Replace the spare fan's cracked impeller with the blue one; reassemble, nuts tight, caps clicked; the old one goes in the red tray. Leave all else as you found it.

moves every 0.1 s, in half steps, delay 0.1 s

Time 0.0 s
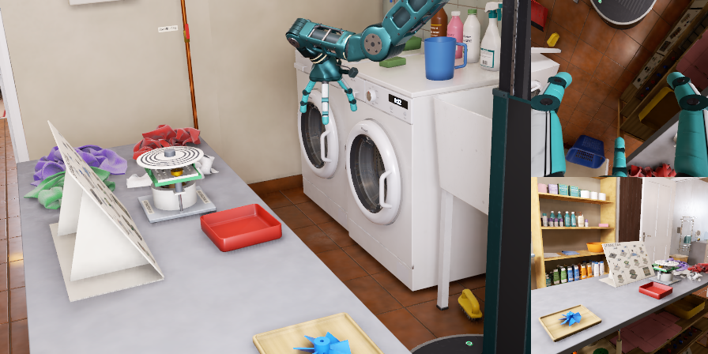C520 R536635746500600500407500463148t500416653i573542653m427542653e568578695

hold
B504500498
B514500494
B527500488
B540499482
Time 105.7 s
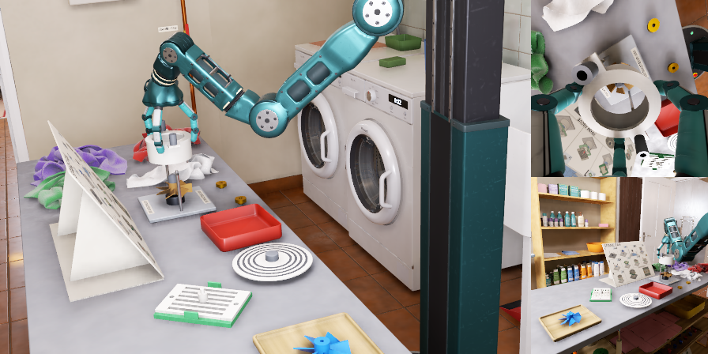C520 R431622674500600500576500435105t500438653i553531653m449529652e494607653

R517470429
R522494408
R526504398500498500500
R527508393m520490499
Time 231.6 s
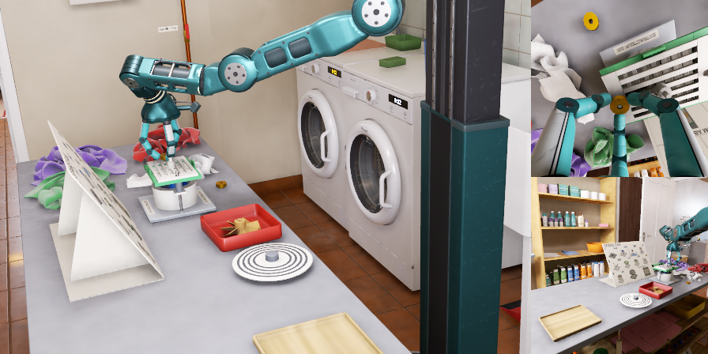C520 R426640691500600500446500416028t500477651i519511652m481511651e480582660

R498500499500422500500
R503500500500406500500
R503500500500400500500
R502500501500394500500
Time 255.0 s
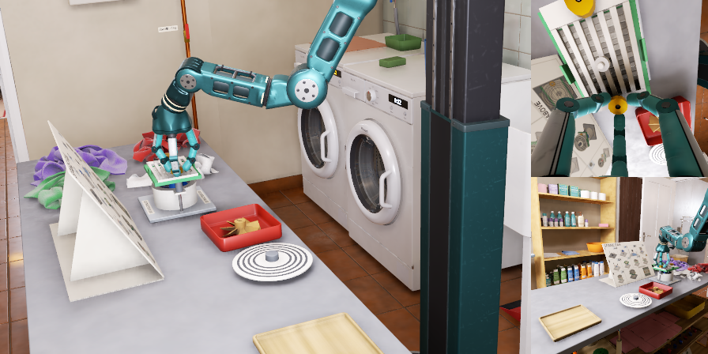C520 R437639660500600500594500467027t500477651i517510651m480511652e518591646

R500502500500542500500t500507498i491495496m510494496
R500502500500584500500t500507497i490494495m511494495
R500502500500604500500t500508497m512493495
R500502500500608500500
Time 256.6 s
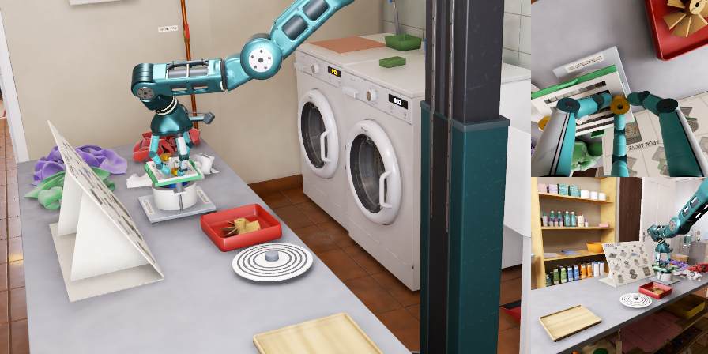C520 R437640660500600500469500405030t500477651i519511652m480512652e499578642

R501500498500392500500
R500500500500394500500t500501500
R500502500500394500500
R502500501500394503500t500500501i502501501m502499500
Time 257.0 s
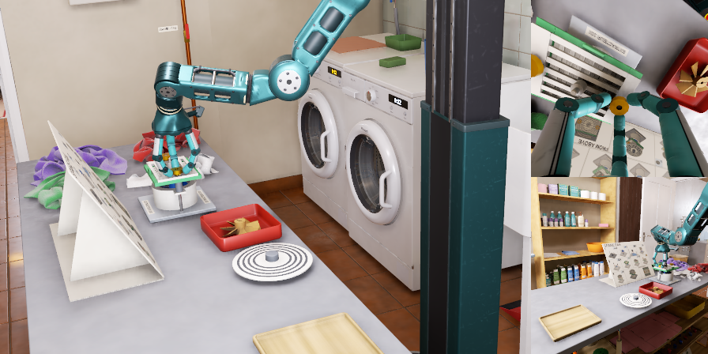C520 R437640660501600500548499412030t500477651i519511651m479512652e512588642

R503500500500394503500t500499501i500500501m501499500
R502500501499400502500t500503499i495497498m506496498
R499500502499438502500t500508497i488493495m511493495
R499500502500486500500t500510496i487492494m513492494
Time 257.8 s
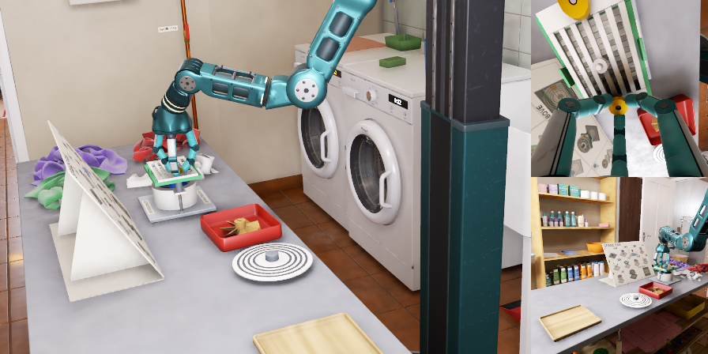C520 R437640660500600500575500434024t500479651i516509651m481511651e515590643

R497502500500608500500
R497500500501608498500
R497500500501606498500
R497500503501606498500
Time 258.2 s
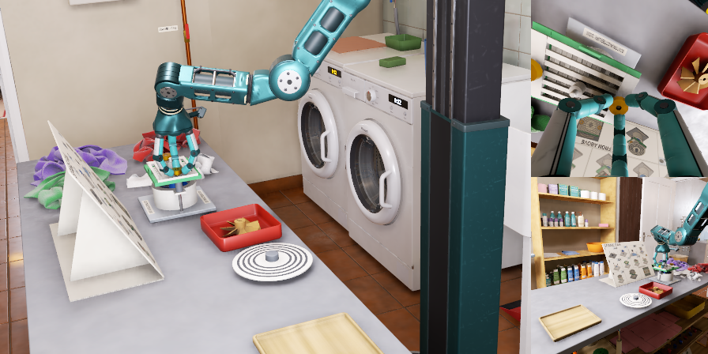C520 R437640660500600500505500400024t500480651i516509651m482511651e502581641

R497500503498602499500
R499500504498590499500t500505498i491495496m509495496
R499498504501560498500t500502500i497498499m503498499
R499498504501530498500t500499500i501500500m499500500
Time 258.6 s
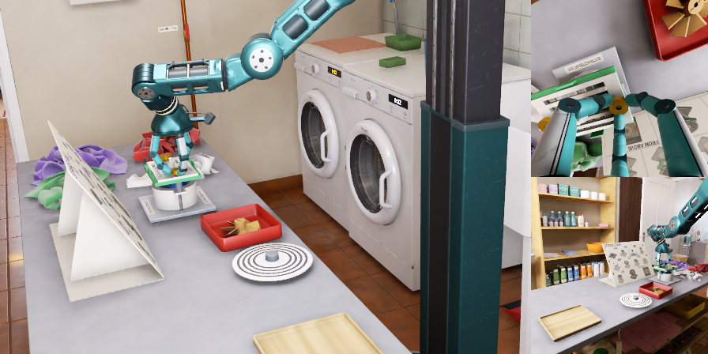C520 R437640659500600500440500420024t500480651i516509651m482511651e490568643

R500500506498512499500t500499500m499501500
Rt500498500i501500500m498501500
hold
Rt500499500i499499499
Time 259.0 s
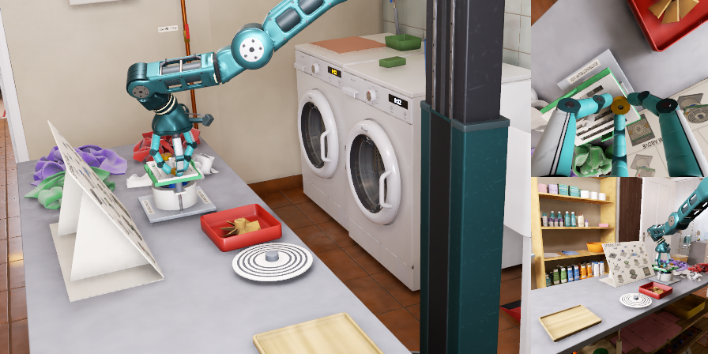C520 R437640660501600500433501426029t500478651i519511652m480512652e489566644

R498500499500492500500
R498500499500456500500m501500500
R498500499499416502500i497498499
R503500500500398500500
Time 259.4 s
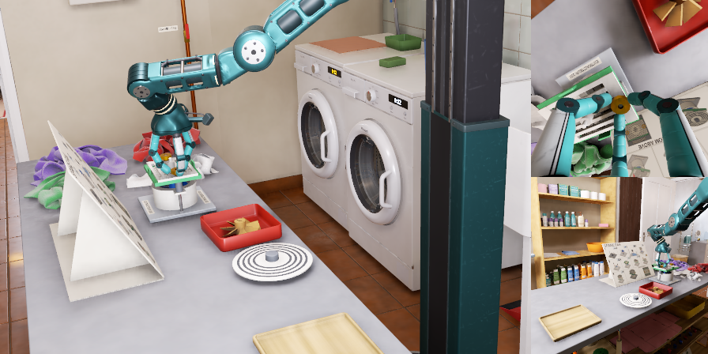C520 R437640660501600500452500413029t500478651i520511652m480512652e495574642

R503500500500394500500i497498499
R503500500500394500500
R502502501502394501500i497499499
R502502501502394501500i498499499
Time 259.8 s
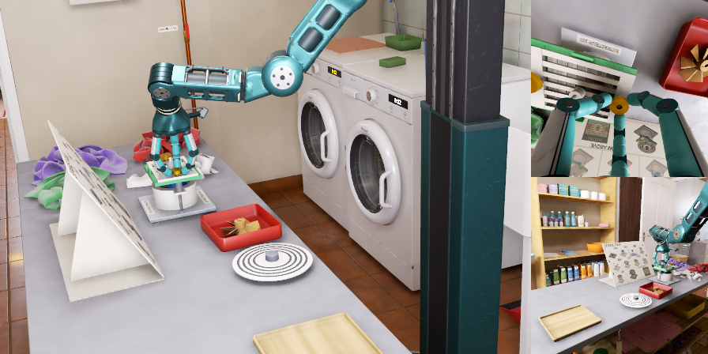C520 R437640660501600500529500404028t500478651i518510651m480512652e509586642

R502502501500394500500t500500502i501501501m499501501
R502500501499394502500t500499501i499499500m502499500
R499500502499400502500t500504498i494496497m507496497
R499502502500438500500t500509496i488493494m513492494
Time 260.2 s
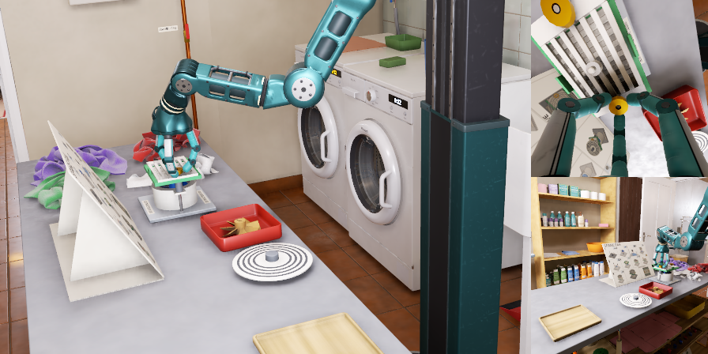C520 R437640660500600500589500454028t500477653i518510652m480512652e518591645

R499502502500486500500t500510496i488493494m513492494
R502502501500542500500
R503502500500584500500
R500502500500602500500
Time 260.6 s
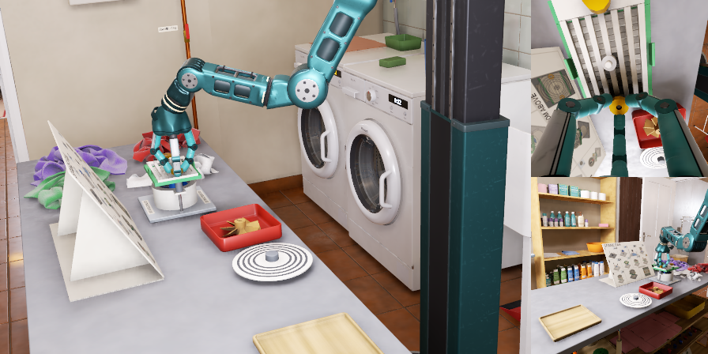C520 R437640660500600500587500450024t500479651i516509651m481511651e517591644

R500500500500608500500
R500500500500608500500
R499502502500606500500
R499500502501606498500
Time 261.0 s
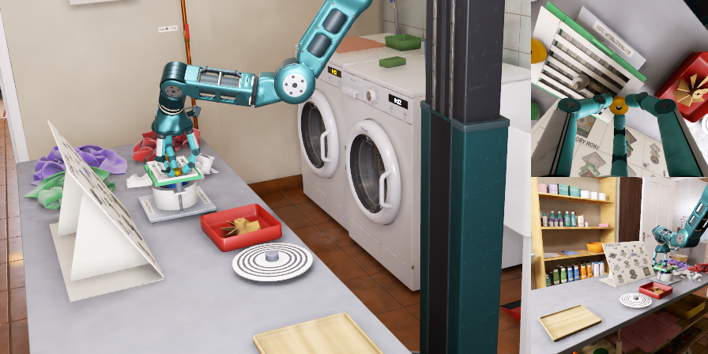C520 R437640660500600500524500403024t500479651i516509651m481511652e506584641

R499500502501606498500
R499500502498600499500
R499500502498590499500t500505498i491495496m510495496
R500500503500560500500t500502500i497498499m503498499
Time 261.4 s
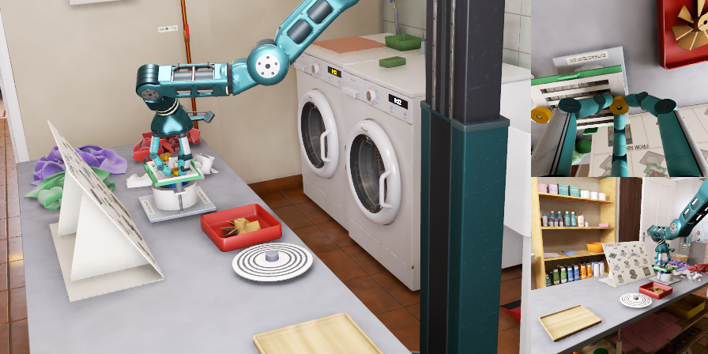C520 R437640660500600500450500413024t500479651i516509651m482511652e492570643

Rt500499500i501500500m499500500
R500500503497466500500t500498500m499501500
R499502502497418500500t500497500i501500500m498501500
R500502500500396500500t500499500
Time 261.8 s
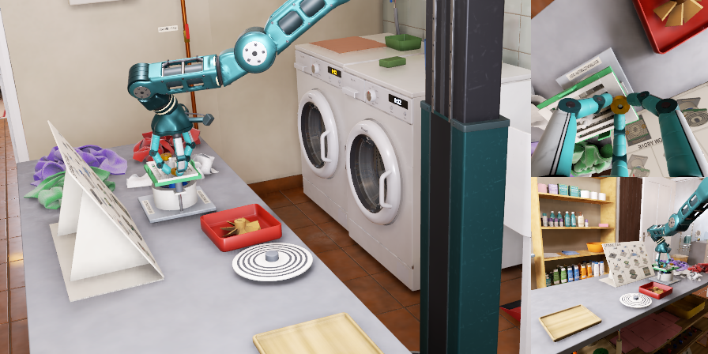C520 R437640660500600500451500413028t500478651i519511652m480511652e495574642

R500500500500394500500i499499499
R500500500500394500500
R500500500500394500500
R501500498499394502500
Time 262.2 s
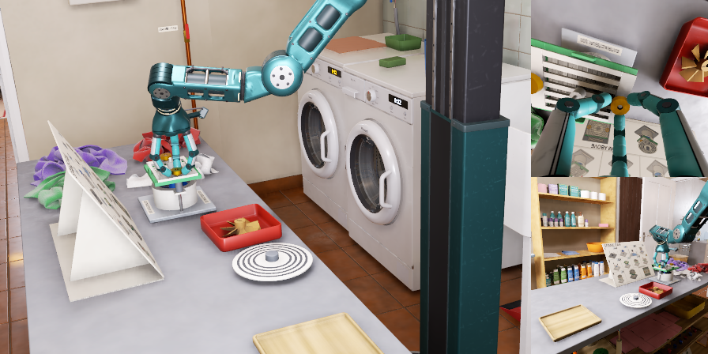C520 R437640660501600500529500404029t500477651i519511651m479512652e509586642

R502500501500392503500t500501501i502501501m501499500
R502502501500394503500t500499501i500500501
R500502500500402500500t500503499i495497499m506497498
R500500500500438500500t500508496i489494495m511494495
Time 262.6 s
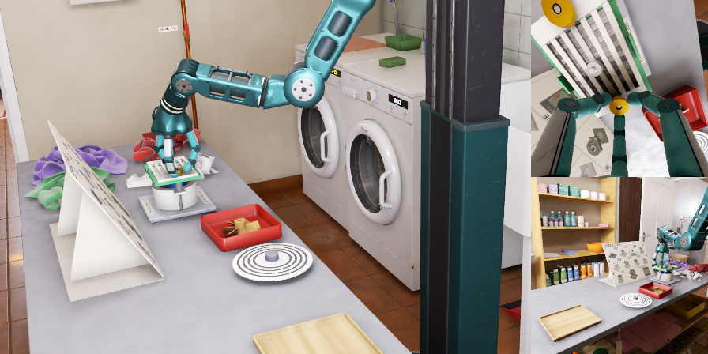C520 R437640660500600500589500453030t500477652i520511652m479512652e518591645

R499500502499484502500t500511496i487492494m514492494
R500500500499542502500t500507497i490494495m510494495
R500500500500586500500t500507497
R500500500500604500500t500508497i489494495m512493495
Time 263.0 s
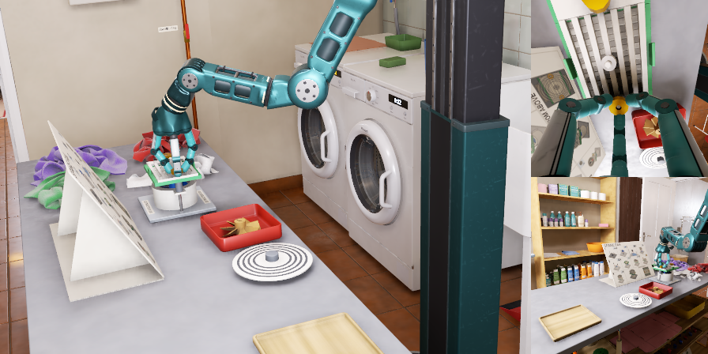C520 R437640660500600500587500450024t500479651i516510651m482510651e517591644

R499500502501606498500
R499500502501606498500
R499500502500608500500
R499500502500606500500
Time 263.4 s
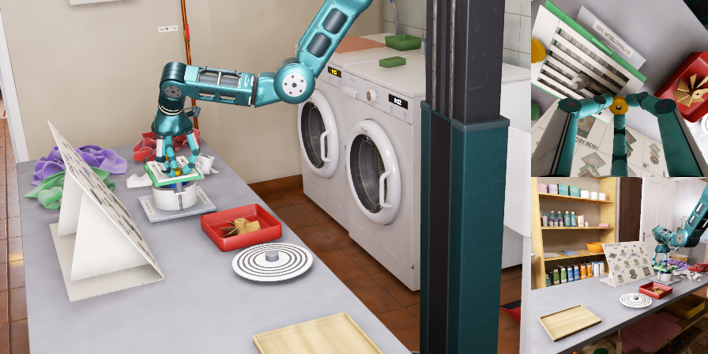C520 R437640660500600500524500403024t500480651i517510651m482510652e506583641

R499500502501606498500
R499500504500602497500
R499498504500590497500t500506498i492495496m508495496
R502498504500560497500t500502499i497498499m503498499
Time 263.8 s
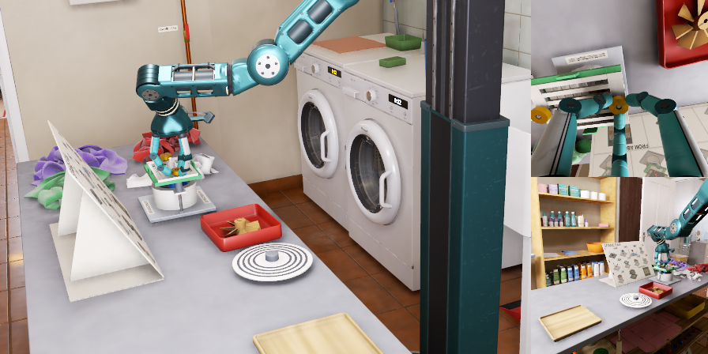C520 R437640659500600500450500413024t500480651i517510652m482510652e491570643

R502498504498530499500t500499500i501500500m499500500
Rt500499500m499501500
Rt500498500i501500500m498501500
Rt500498500i500500499
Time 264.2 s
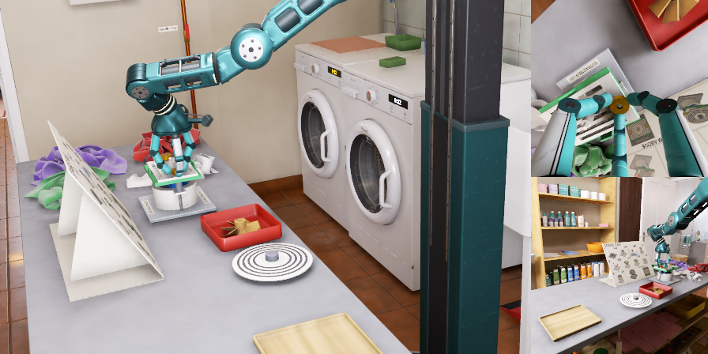C520 R437640660500600500433501426028t500479652i520511652m480511652e489566644

R500502500500500500500
R500502500
R500500500
R500500500500492500500
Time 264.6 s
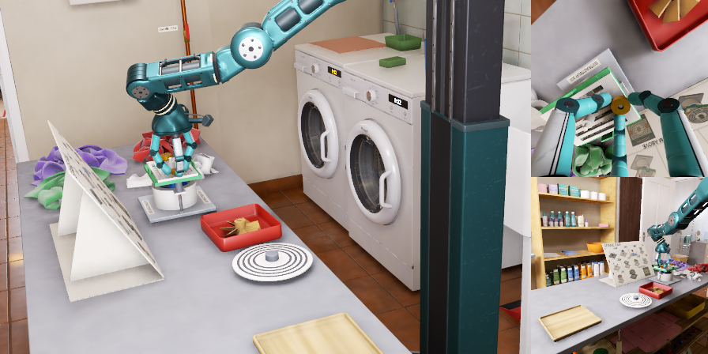C520 R437640660500600500433501426031t500477652i520512652m480512652e489566644

R500500500500456500500
R500500500499416502500
R503500500500398500500i498499499
R503500500500394500500
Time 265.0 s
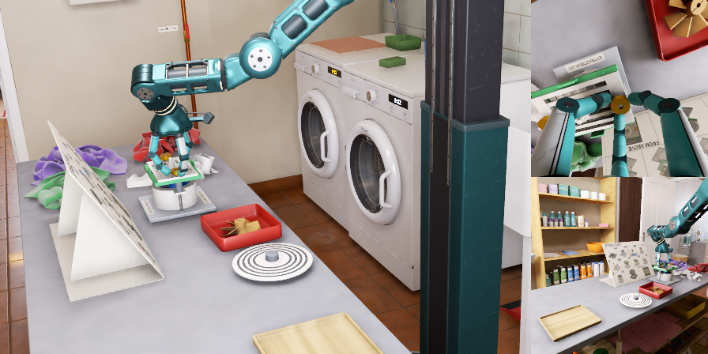C520 R437640660500600500469500405030t500477652i520512652m480512652e499578642

R501500498500392500500
R502502501500394500500i500500501
R502502501500394500500i500500501
R502500501500394500500t500501501m502499500
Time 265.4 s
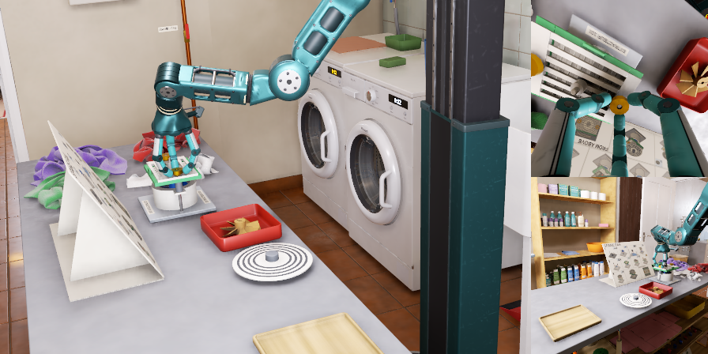C520 R437640660501600500548499412030t500477652i519511652m479512652e512588642

R502500501500394503500t500501500i499499499
R500500500499402502500t500504499i494497498m506496498
R500502500499440502500t500508497i489494495m512493495
R500502500499486502500t500510496i488493495m513492494
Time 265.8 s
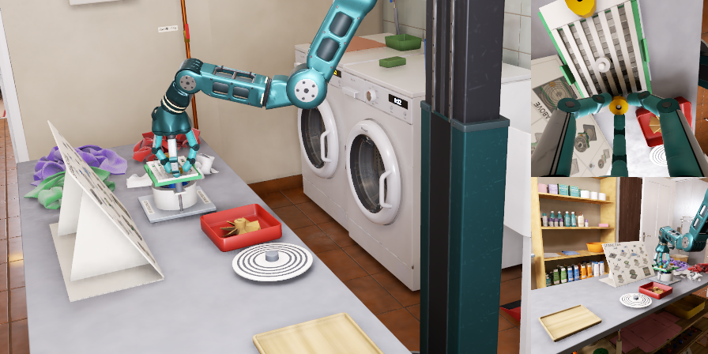C520 R437640660500600501594500467026t500478652i517510651m481511652e518591646

R501502498498540499500t500507497i491495496m511494495
R501502498498584499500t500505498i494497498m509495496
R501502498500604500500
R501502498501608498500t500506498i492496497m511494495
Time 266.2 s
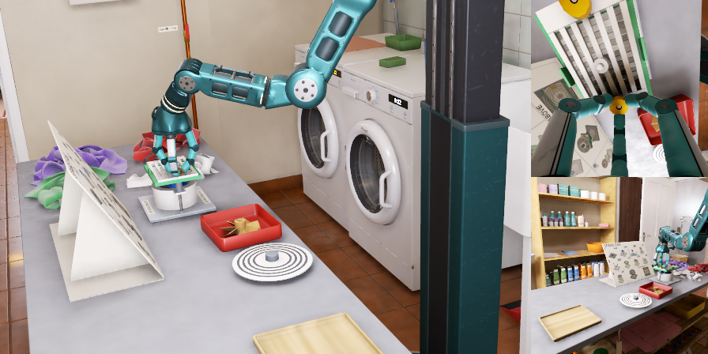C520 R437640660500600500575500434024t500480651i516509651m482511652e515589643

R498502499501608498500t500507497i490495495m512493494
R498502499501606498500t500508497m513492494
R498502499500606500500
R497500500500606500500
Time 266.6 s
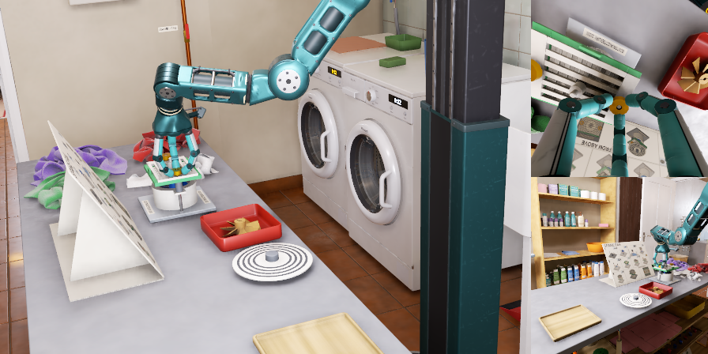C520 R437640660500600500505500400024t500480651i516509651m482511652e502581641

R499500502500602497500
R499500502500590497500t500506498i492496497m509494496
R499500502500560500500t500502499i497498499m503498499
R500500503500522500500t500499500i501500500m499500500
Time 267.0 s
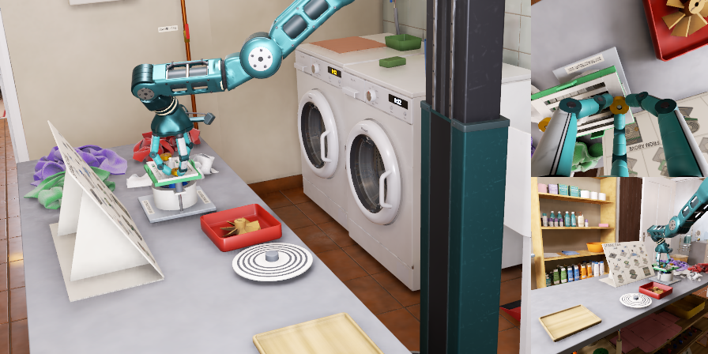C520 R437640659500600501439501421024t500480652i517510651m482511652e490568643

R499500502498466499500t500499500m499501500
R499502502498418499500t500498500i501501500m498501500
R500502500497398500500t500498500
R501500498500394500500
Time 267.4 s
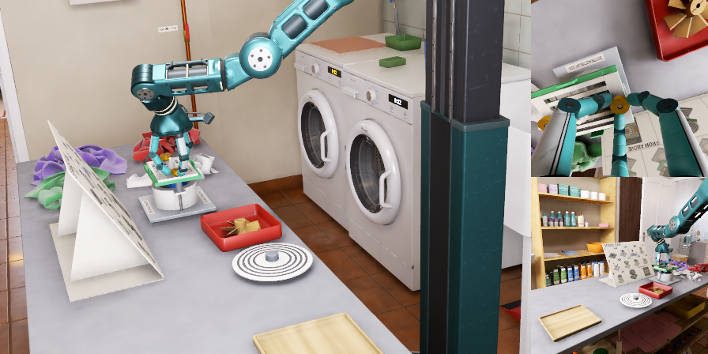C520 R437640660501600500470500405029t500478652i519511652m480512652e498577642

R501500498502392501500
R502500501500394500500i499500499
R502500501500394500500
R502500501499394502500t500501501i500500501m502499500
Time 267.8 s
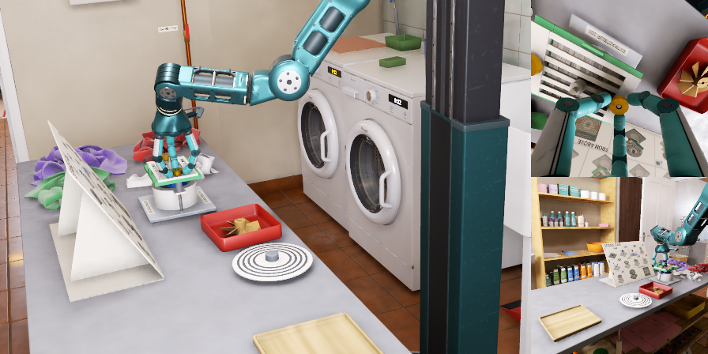C520 R437640660501600500548500412030t500477652i519511651m479512652e512588642

R502502501499394502500t500501500m502499499
R500502500499400502500t500504499i495497499m507496498
R499500502500438503500t500508496i490494495m511493495
R500500503502486501500t500510496i488493494m513492494
